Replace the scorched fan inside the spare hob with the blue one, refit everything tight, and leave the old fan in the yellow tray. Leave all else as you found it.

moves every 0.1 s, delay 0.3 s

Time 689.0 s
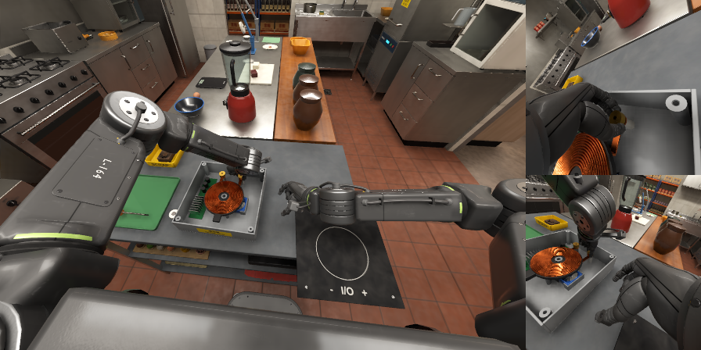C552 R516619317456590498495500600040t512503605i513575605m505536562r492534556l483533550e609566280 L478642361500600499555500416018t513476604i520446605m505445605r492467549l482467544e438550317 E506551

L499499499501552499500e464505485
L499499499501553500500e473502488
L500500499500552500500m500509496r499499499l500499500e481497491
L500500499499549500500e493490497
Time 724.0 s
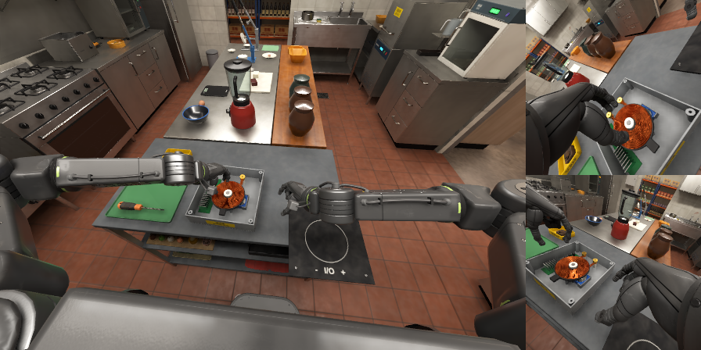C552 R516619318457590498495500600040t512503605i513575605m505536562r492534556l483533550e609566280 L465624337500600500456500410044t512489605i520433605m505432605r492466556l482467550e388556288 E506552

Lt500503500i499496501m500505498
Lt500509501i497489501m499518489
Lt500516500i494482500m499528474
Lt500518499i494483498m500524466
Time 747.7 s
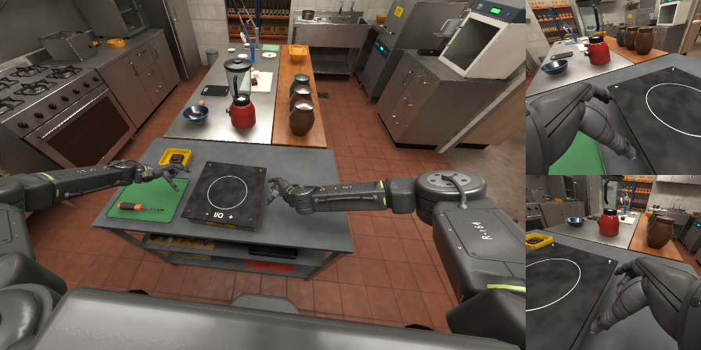C552 R508645344444582510514498599069t513490603i518589604m504553597r492534556l483533550e591574293 L418645359555583490480502402080t512511603i520412605m505410605r492466556l482467550e385564283 E506552

R501499498500500499500t500502501i500495502m500497500 L502498498t500498500i500502500m500503500
R499492492499500493500t500507501i500488501m500489499 L512488494499499496500t500493501i500508500m500508500
R498484485498499485500t500511501i500484501m500489500 L523477490498497491500t500487501i500511500m500512500
R497478478497499478500t500512501m500489500 L532468486498496488500t500485501m500512500
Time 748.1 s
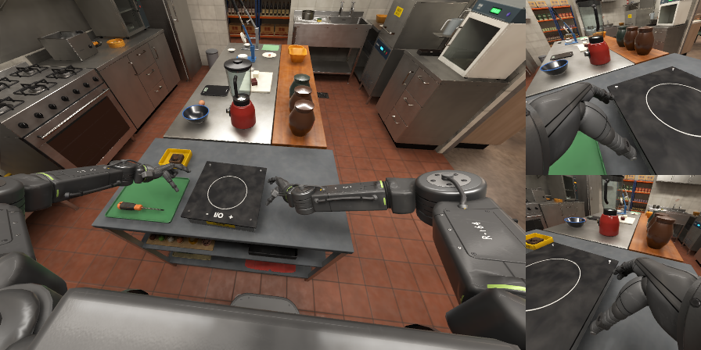C552 R508645344444582510514498599081t513490603i519589604m505588606r492534556l483533550e591574293 L418645359555583490480502402080t512511603i520412605m505410605r492466556l482467550e385564283 E506552

R497476475496499474500t500508500i501497500m500495500e474458522 L535463484498496486500t500493501i500502500m500503501
R497476473496499472500t500504499i500498500m500495500e468456522 L537462483497496485500i500499500m500501500r500500499l500500499
R497476473496499472500t500503498i500499500 L538462483497497485500t500499500i500502500m500502500r500499500l501500500
R497475473496498472500t500496500i500498500m500498500l500500499 L538462484497496485500i500504500m500504500r500500501l501500500
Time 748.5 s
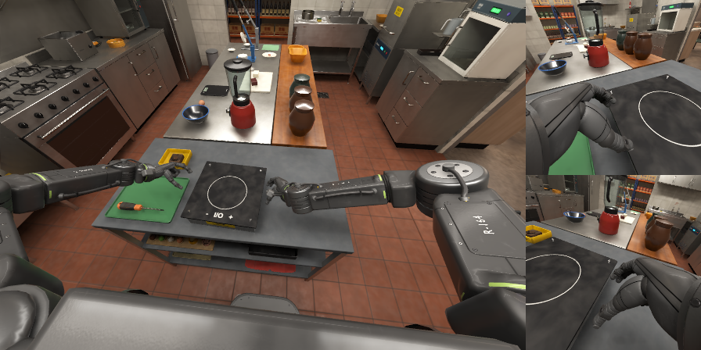C552 R507642340454588508513498599064t513499605i519574605m505577605r492534556l483533550e588569296 L423640357561579490483501401064t513499605i520424605m505422605r492466556l482467550e383561280 E506551

R498477473496498473500t500501500l499500500 L537463484497496486500i500504500m500505500r500500501
R499482479496499479500t500502500l500500499 L528472487498497489500t500501500i501500500m500501500
Rr500500499 L517483492t500500499i501500500m500501500r500500499l500500499
L508492496t500501500i500499500l499500500
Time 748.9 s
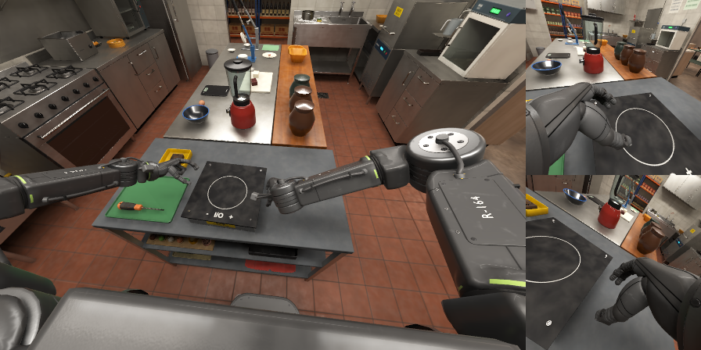C552 R506635332482598504512498599055t513504605i520572605m505572605r492534556l483533550e578556302 L436628352573568491487501401058t513495605i520425605m505424605r492466555l483467550e380558275 E506552

Rt500499500r500501500l500500501 Lt500499500i500501500m500501500
Rt500501500r500500501l500500501 Lt500498500m500501500
Li500501500
Ll501500499
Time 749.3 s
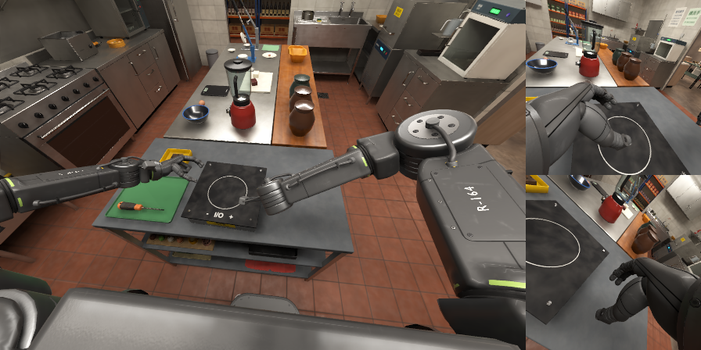C552 R507630328500600500511500599053t513506605i520572605m505572605r492534555l482533549e572551305 L443620349579560492490500400056t513495604i520426605m505427605r492466555l482467550e379556272 E506552

Li500501500l501500500 B500503500
B500508500
B500515500
B501521500
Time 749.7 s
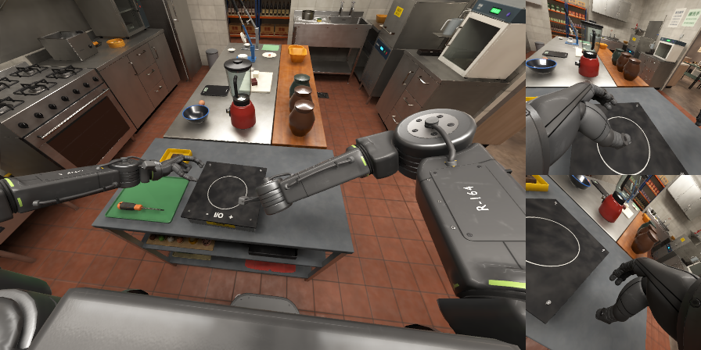C552 R506630327500600500511500599053t513507605i520572605m505572605r492534556l482533550e571550304 L443620349580560492490500400054t513493604i520427605m505427605r492466555l482467550e378556272 E506551

B501527500
B501533501
B500538501
B500543500
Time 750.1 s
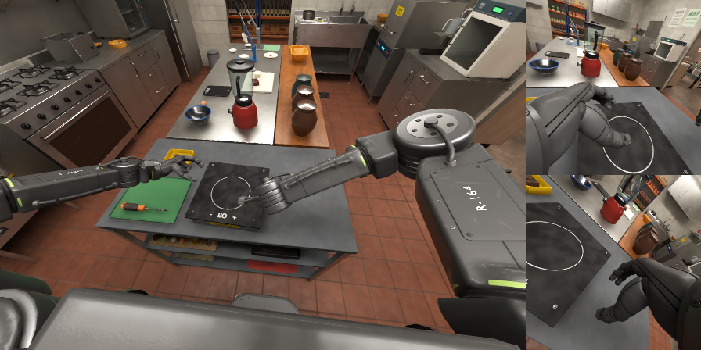C552 R506630328500600500510500599052t513507605i520572605m505572605r492534556l482533550e570551305 L442620349579560492490500400053t513493604i520428605m505427605r492466555l482467550e377557272 E506552

B501547500
B501551501
B501554501
B501557501
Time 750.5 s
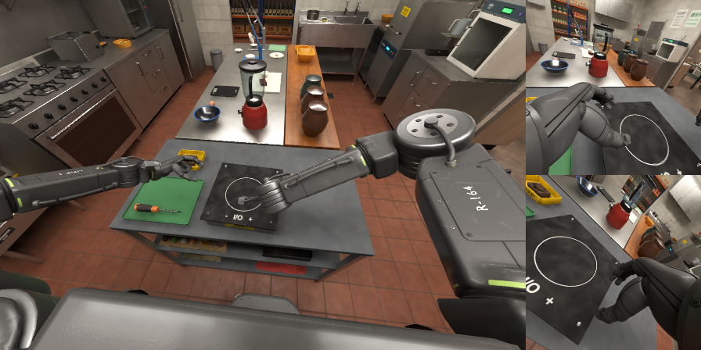C552 R506630327500600500511500599052t513507605i520572605m505572605r492534556l482533550e570551304 L443620349579560492490500400053t513493604i520428605m505427605r492466555l482467550e378556272 E506551

B501559501
B501560501
B501560500
B502561500
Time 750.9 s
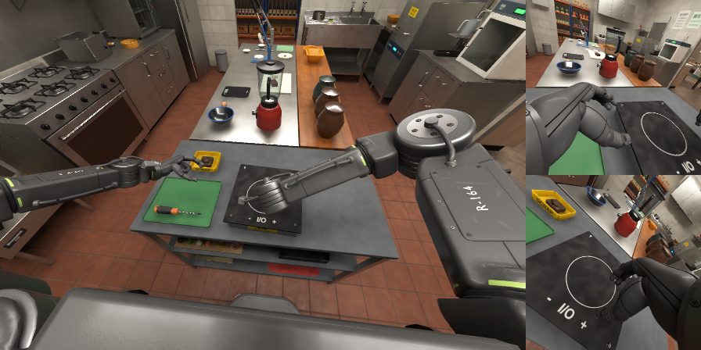C552 R506630327500600500511500599052t513507605i520572605m505572605r492534556l482533550e571551305 L443620349580560492490500400053t513493604i520428605m505427605r492466555l482467550e378557272 E506552

B502560501
B501559501
B501557501
B501554500
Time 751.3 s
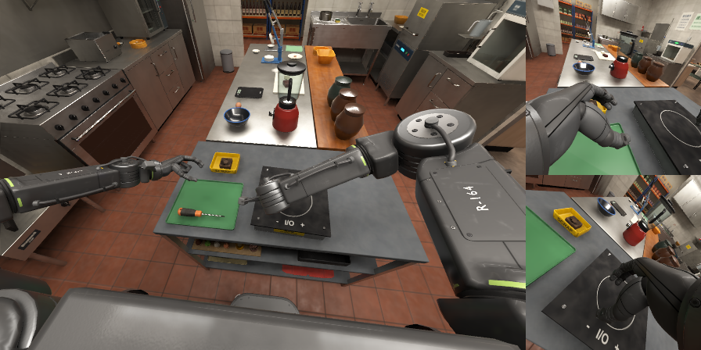C552 R506630327500600500511500599052t513507605i520572605m505572605r492534556l482533550e571551305 L443620349580560492490500400053t513493604i520428605m505427605r492466555l482467550e378557272 E506552

B501550501
B500547501
B501543500
B501538500
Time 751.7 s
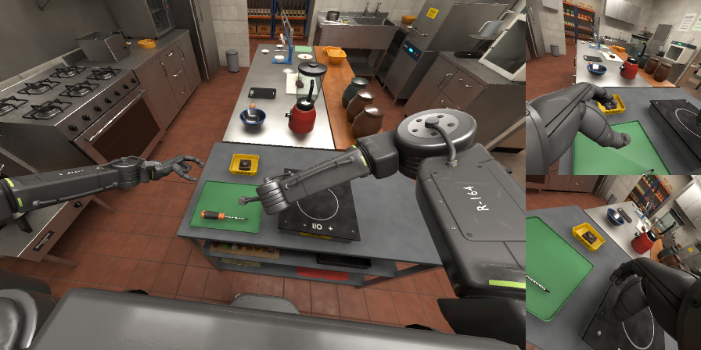C552 R507630327500600500511500599052t513507605i520572605m505572605r492534556l482533550e572550304 L443620349580560492490500400053t513493604i520428605m505427605r492466555l482467550e379556272 E506551

B501532501
B500527501
B500521500
R502499498 B500515500
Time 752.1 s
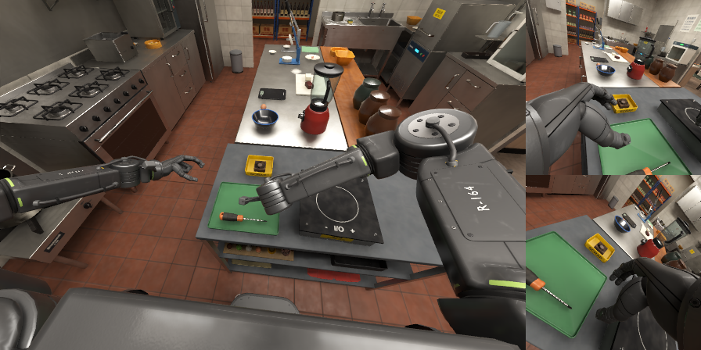C552 R507630327500600500511500599052t513507605i520572605m505572605r492534556l482533550e572550304 L443620349580560492490500400053t513493604i520428605m505427605r492466555l482467550e379556272 E506552

B500508500
hold
hold
hold
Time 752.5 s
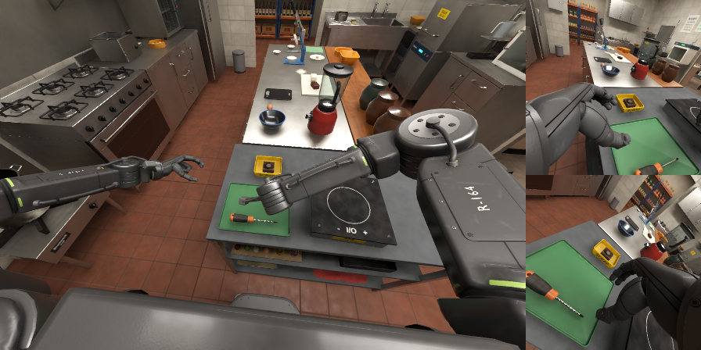C552 R507630327500600500511500599052t513507605i520572605m505572605r492534556l482533550e573550304 L444620349580560492490500400053t513493604i520428605m505427605r492466555l482467550e379556272 E506551

hold
hold
R486519500
R475538501
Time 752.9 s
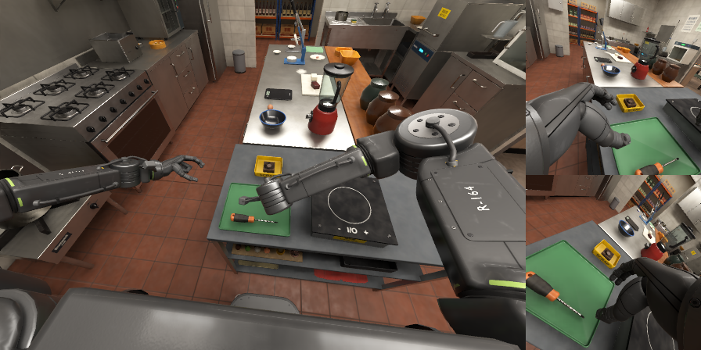C552 R507630327500600500511500599052t513507605i520572605m505572605r492534556l482533550e571550304 L443620349579560492490500400053t513493604i520428605m505427605r492466555l482467550e378556272 E506552

R465554502e457543503
R461560502e451547499
R459562502e452554493
R460558501e461562485
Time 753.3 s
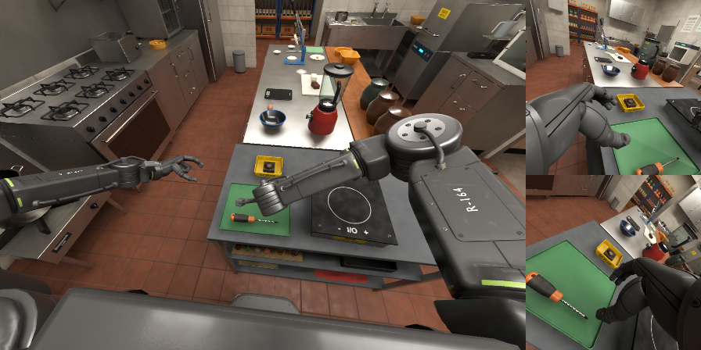C552 R503635328500600500511500599052t513507605i520572605m505572605r492534556l482533550e567555305 L443620349580560492490500400053t513493604i520428605m505427605r492466555l482467550e378557272 E506552

R472542500e474549486
R485524499e486530490
Re495514495
hold
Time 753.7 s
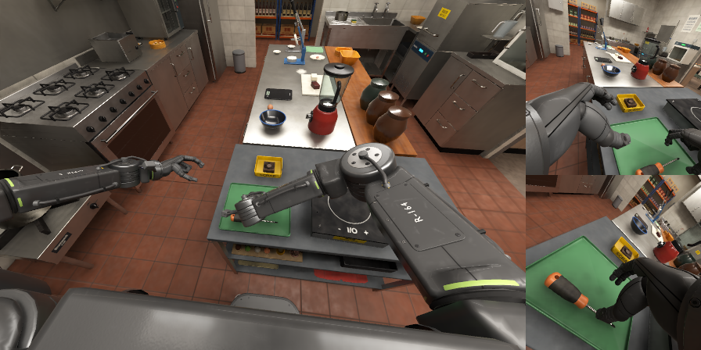C552 R490654329501600499511501599052t513507605i520572605m505572605r492534556l482533550e553571304 L443620349580560492490500400053t513493604i520428605m505427605r492466555l482467550e379557272 E506552

hold
hold
R501514498501500500500e500516493
R502527498e501532486
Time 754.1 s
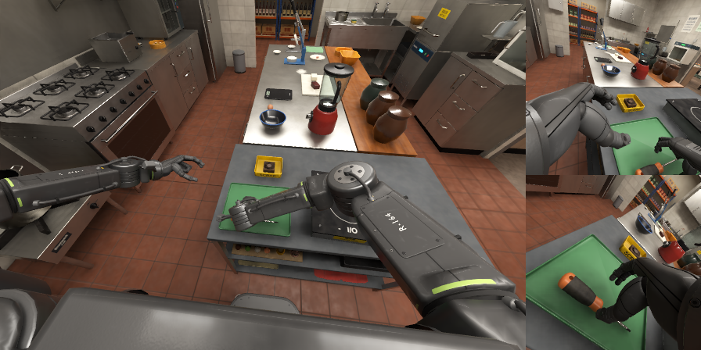C552 R486660329500600500511500599052t513507605i520572605m505572605r492534556l482533550e550578302 L443620349580560492490500400053t513493604i520428605m505427605r492466555l482467550e379556272 E506552

R502534498e502539481
R502531498e501537480
R502527499e500531481
R502522499e500526483
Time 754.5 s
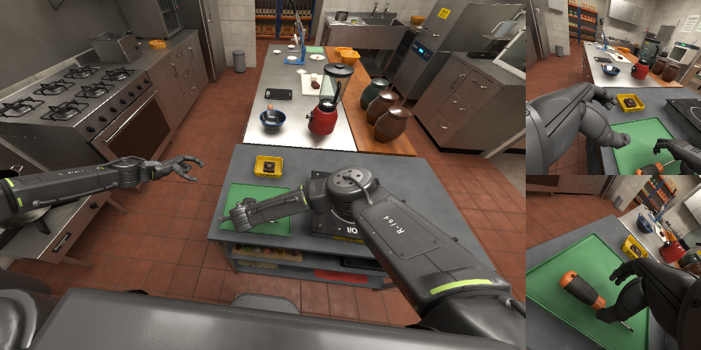C552 R486664329500600500511500599052t513507605i520572605m505572605r492534556l482533550e550583300 L443620349580560492490500400053t513493604i520428605m505427605r492466555l482467550e379556272 E506551

R502515499e500518488
hold
hold
hold
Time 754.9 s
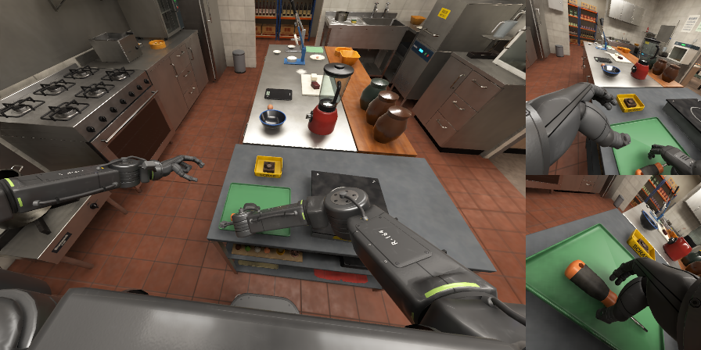C552 R487674329501600500510500599052t513507605i520572605m505572605r492534556l482533550e550593294 L443620349580560492490500400053t513493604i520428605m505427605r492466555l482467550e379557272 E506551

hold
Rt500502500i500498500m500497500
Rt500504500i500495500m500495500
Rt500504500m500495500
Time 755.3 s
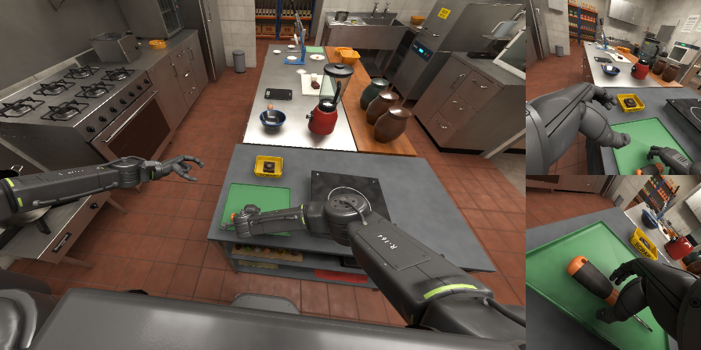C552 R487676329500600500510500599052t513507605i520572605m505572605r492534556l482533550e550596292 L443620349580560492490500400053t513493604i520428605m505427605r492466555l482467550e379556272 E506552

Rt500504500i500495500m500495500
Rt499504500i500495500m500495500
Rt499504500i500495500m500495500
Rt500504500i500495500m500495500
Rt500504500i500495500m500495500
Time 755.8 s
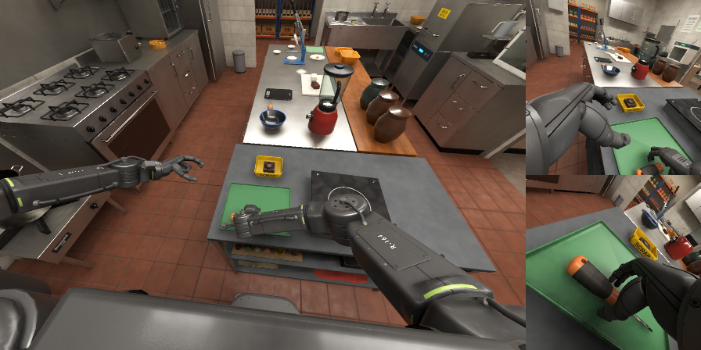C552 R487676329500600500511500599044t513511605i520567605m505567605r492534556l482533550e550596292 L443620349580560492490500400053t513493604i520428605m505427605r492466555l482467550e379556272 E506552

Rt500505500i500495500m500495500
Rt500505500i500495500m500495500
Rt500505500i500494500m500495500
Rt500505500i500494500m500495500
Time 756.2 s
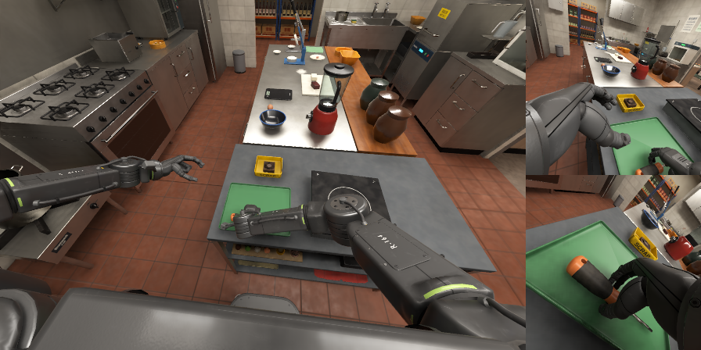C552 R487676329500600500511500599033t513515605i520561605m505561605r492534556l482533550e550596292 L443620349580560492490500400053t513493604i520428605m505427605r492466555l482467550e379556272 E506552

Rt500503500i500494500m500495500
Rt500505499i500498499m500499499
Rt501512497i499495498m500496498r500500498l500500498
Rt502519494i499493497m500494497
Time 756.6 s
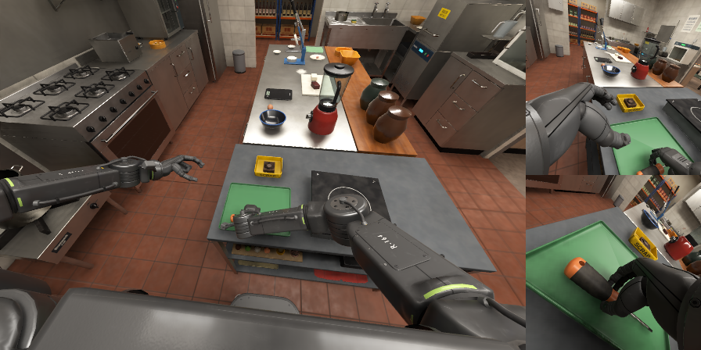C552 R487676329500600500511500599023t513519605i520555606m505555606r492534556l482533550e550596292 L443620349580560492490500400053t513493604i520428605m505427605r492466555l482467550e379556272 E506551

Rt502520494i498491497m500492497r500500497l501500498
Ri498490497m500491497l501500498
Ri498489497r500500498
Ri499489497r500500498l500500498
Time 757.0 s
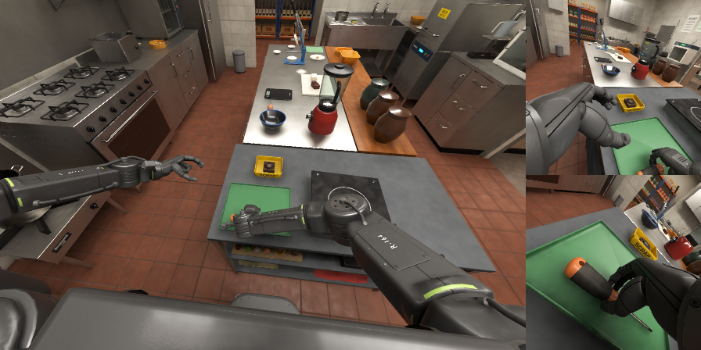C552 R487676329500600500511500599021t513521605i520554605m505554605r492534554l482533549e550596292 L443620349580560492490500400053t513493604i520428605m505427605r492466555l482467550e379556272 E506552

Rr500500498l500500498
hold
Rr500500498l500500498
R501497499 L503498498
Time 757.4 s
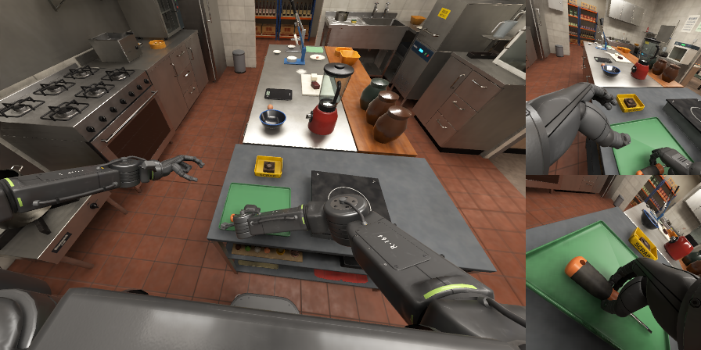C552 R487676329500600500511500599020t513521604i520554605m506554605r492533552l483533547e550596292 L443620349580560492490500400053t513493604i520428605m505427605r492466555l482467550e379556272 E506551

R501487499e505499501 L513493496
R501474499m499491496r500501498l500501499e510494504 L525487494
R503463499500500501500e515487509 L534482492
R507457501500500503500e520482511 L539479491
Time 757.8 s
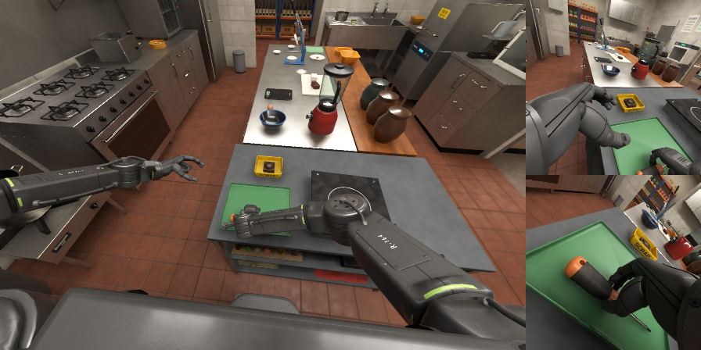C552 R487675329500600500511500599020t513521604i520554606m506554605r492533550l482533545e550596292 L443620349580560492490500400053t513493604i520428605m505427605r492466555l482467550e379556272 E506552

R514452503501500508500e534479511 L540479491500501500500
R522449505501500513500r499501499l500501499e547478508 L540478491
R528446507502500517500e558476504 L539478491
R532444508502500519500e562476498 L540478491
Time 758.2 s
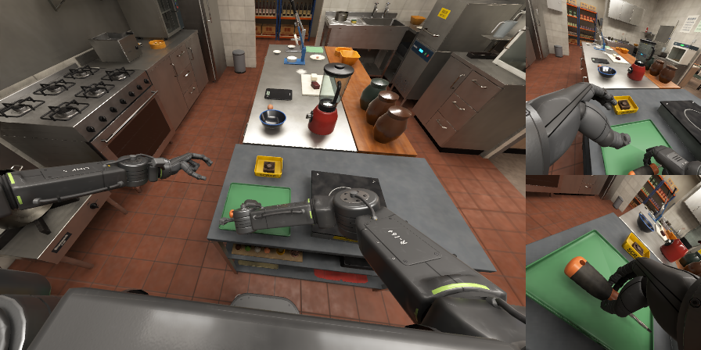C552 R488664329499600500511500599020t513521604i520554605m505554605r492534548l482534544e555593294 L453615347579560492490500400053t513493604i520428605m505427605r492466555l482467550e379554273 E506552

R534442508502501520500e563475493 L539479491
R534442508502501521500e561475488 L539479491
R534442508502500521500e559480481 L539479491e513487519
R534443508502500521500 L539479491e512490518
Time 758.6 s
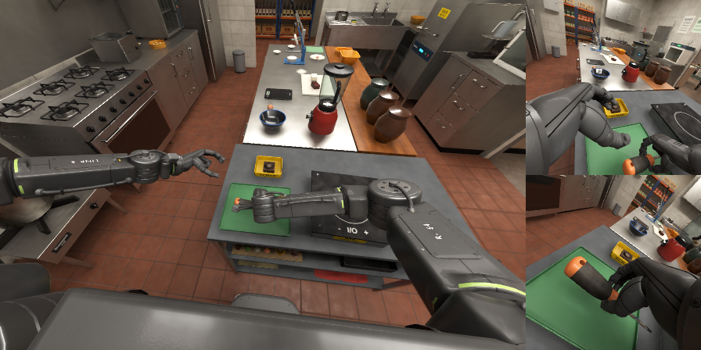C552 R495647332481598503511499599020t513521604i520554605m505554605r491535547l482535543e572585296 L466608345579560491489500401053t513493604i520428605m505427605r492466555l482467550e381549278 E506552

R534443509502500520500 L539479490500501500500e513494518
R533446508502500519500 L537481490e514496518
R524460506502500514500 L527486493e511497514
L516492495e506500508
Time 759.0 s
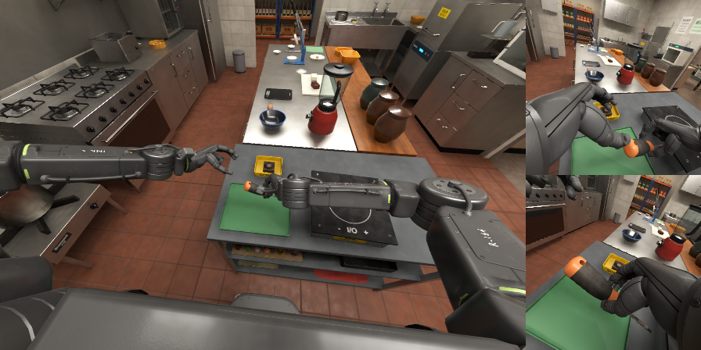C552 R505629335459591505512500599020t513521604i520554605m505554605r491535547l482535543e591578291 L478602342580560491489500401053t513493604i520428605m505427605r492466555l482467550e385544284 E506552

hold
L501499498500500500500
L499499499
hold
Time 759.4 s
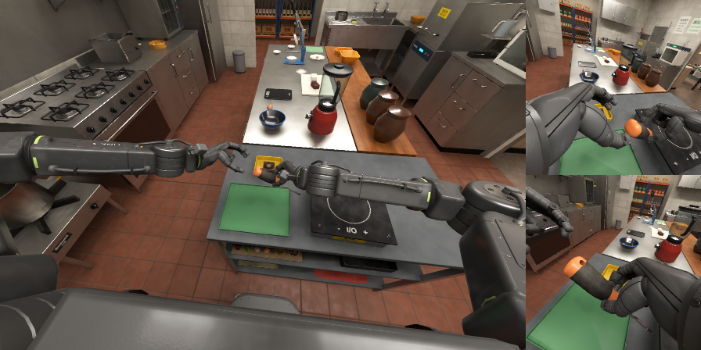C552 R511616337446584507512500599020t513521604i520554605m505554605r491535547l482535543e602573284 L486598340579560491489500401053t513493604i520428605m505427605r492466555l482467550e387543288 E506551

hold
hold
hold
hold
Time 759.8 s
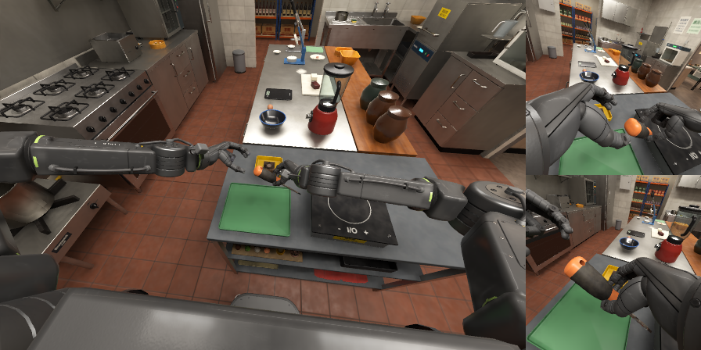C552 R512616337445583507512500599020t513521604i520554605m505554605r491535547l482535543e604572284 L486598340579560491489500401053t513493604i520428605m505427605r492466555l482467550e388543288 E506551

L500500499
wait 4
B501496500
B502489500
B503480500
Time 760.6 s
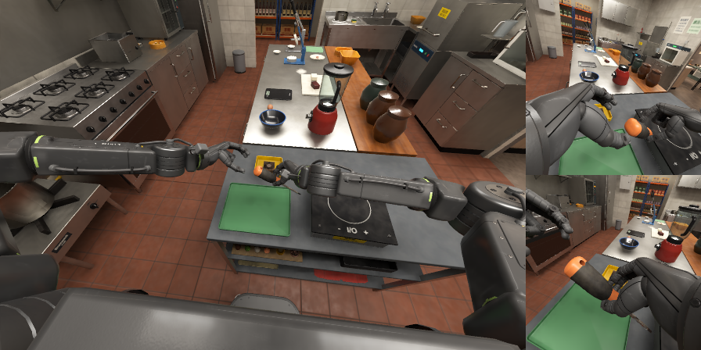C552 R512616337445583507512500599020t513521604i520554605m505554605r491535547l482535543e603572284 L486598340579560491489500401053t513493604i520428605m505427605r492466555l482467550e388543288 E506551

B504472499
B505465499
B506459499
B507453499
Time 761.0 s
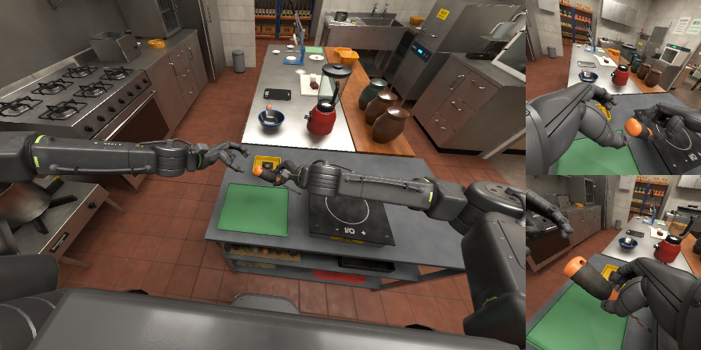C552 R513616337446584507512500599020t513521604i520554605m505554605r491535547l482535543e606572284 L487598341580560491489500401053t513493604i520428605m505427605r492466555l482467550e390543288 E506552

B507447499
B508442499
B509438499
B510436499
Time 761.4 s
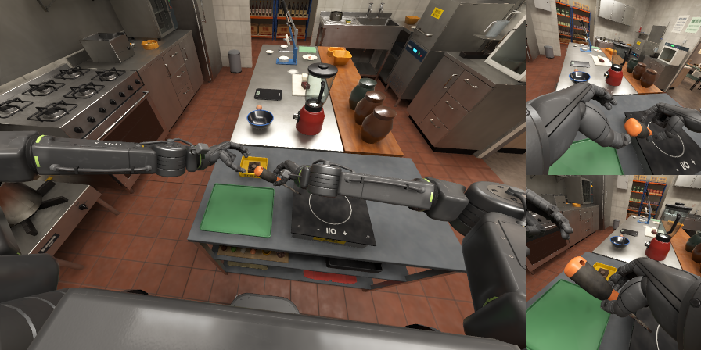C552 R512616337445584507512500599020t513521604i520554605m505554605r491535547l482535543e604572284 L486598340579560491489500401053t513493604i520428605m505427605r492466555l482467550e389543289 E506552

B510434499
B510432499
B510432499
B509434498
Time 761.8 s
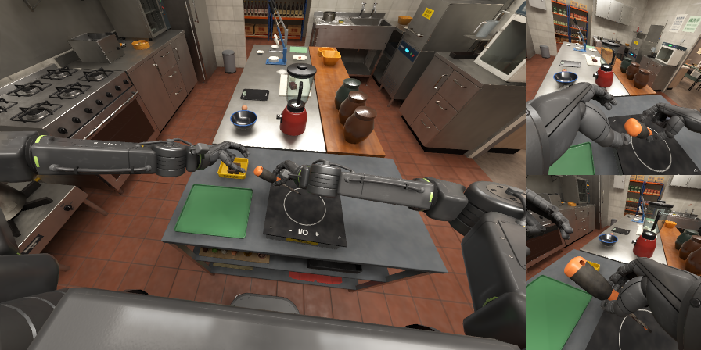C552 R512616338445584507512500599020t513521604i520554605m505554605r491535547l482535543e604572284 L486598341579560491489500401053t513493604i520428605m505427605r492466555l482467550e389543289 E506552

B509436498
R500499498 B509438499
B509442499
B508447499
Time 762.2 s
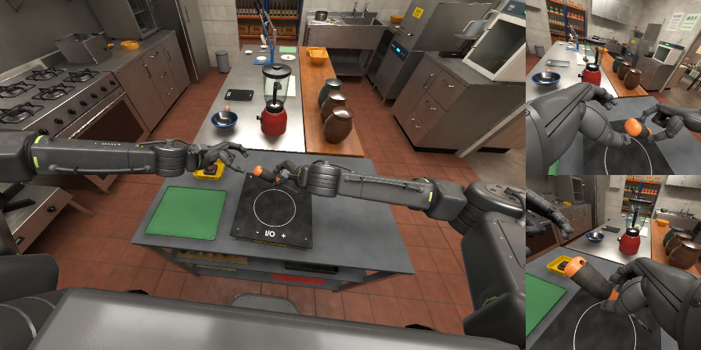C552 R512616337445583507512500599020t513521604i520554605m505554605r491535547l482535543e603572284 L486598340579560491489500401053t513493604i520428605m505427605r492466555l482467550e388543288 E506551

B507452499
B506458499
B505465499
B504472500
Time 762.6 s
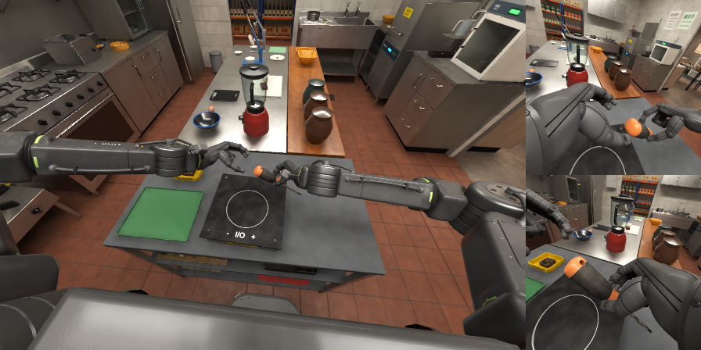C552 R512616337445583507512500599020t513521604i520554605m505554605r491535547l482535543e602572284 L486598340579560491489500401053t513493604i520428605m505427605r492466555l482467550e387543288 E506552

B503480500
L497500499 B502488500
hold
hold
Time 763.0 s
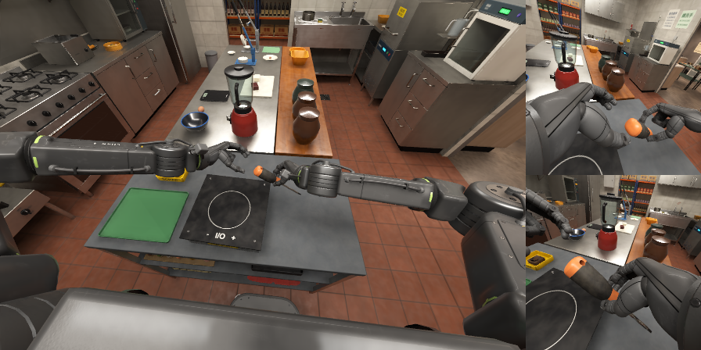C552 R511616337445583507512500599020t513521604i520554605m505554605r491535547l482535543e602572284 L486598340579560491489500401053t513493604i520428605m505427605r492466555l482467550e387543288 E506551

hold
hold
hold
hold
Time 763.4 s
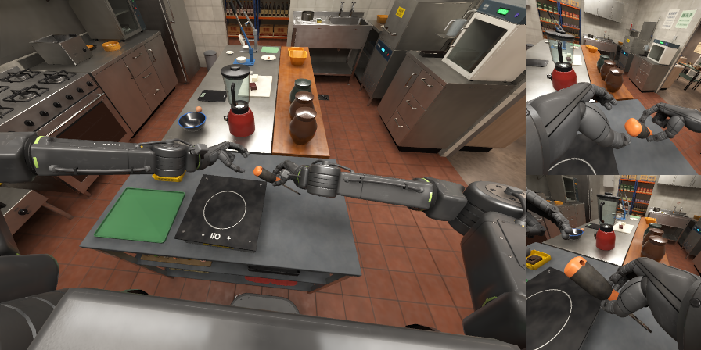C552 R512616337445583507512500599020t513521604i520554605m505554605r491535547l482535543e603572284 L486598340579560491489500401053t513493604i520428605m505427605r492466555l482467550e387543288 E506551

hold
hold
hold
L510507495501499501500
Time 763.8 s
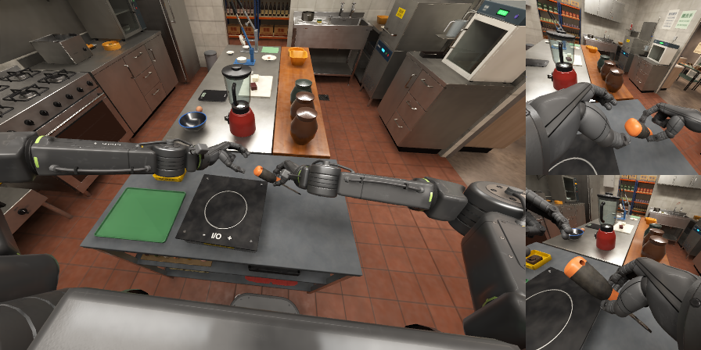C552 R512616337445584507512500599020t513521604i520554605m505554605r491535547l482535543e603572284 L486598340579560491489500401053t513493604i520428605m505427605r492466555l482467550e388543288 E506552

L521514492
Rt503519495m499492497r500501500 L528518491501499502500
L528519493501499501500
L526518495
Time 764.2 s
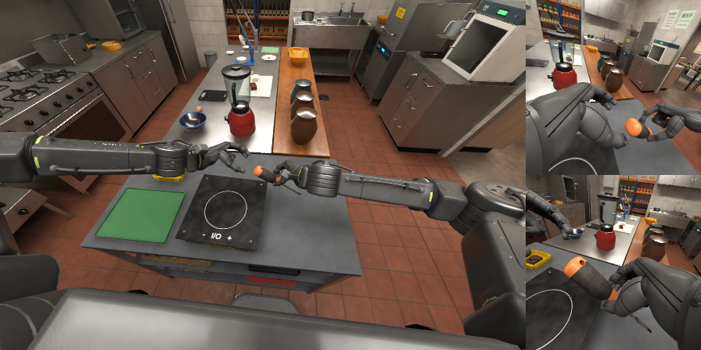C552 R512616337445584507512500599020t513521604i520554605m505554605r491535547l482535543e604572284 L487598340579560491489500401053t513493604i520428605m505427605r492466555l482467550e389544289 E506551

L523517496
L521516496
L520515496e517514515
L515510497
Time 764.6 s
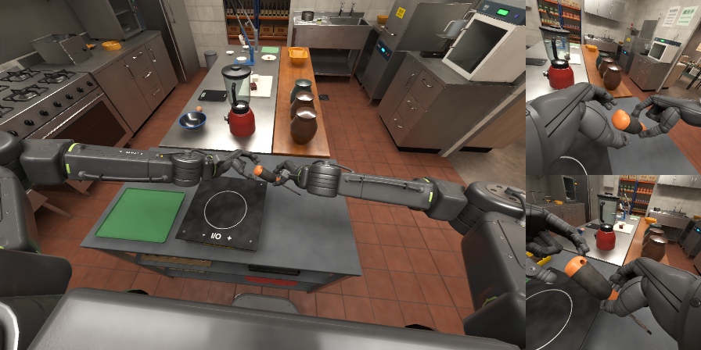C552 R512616337445583507512500599020t513521605i520554605m505553605r491536547l482535543e603572284 L495605338578562492490500401053t513493604i520428605m505427605r492466555l482467550e393550294 E506551

L509506498
hold
hold
hold
